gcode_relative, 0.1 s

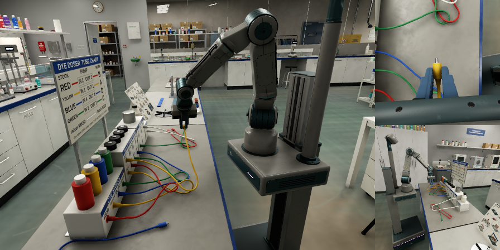R 389 -143 221, -4 -45 -89, -100 10 0, 13. Base. Camera 581 835 599, -20 -91 -35, -97 22 -3

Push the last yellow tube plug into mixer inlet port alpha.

G91 G1 X10.5 Y-17.9 Z-2.0 A-0.1 B-0.4 C6.8 S0.2
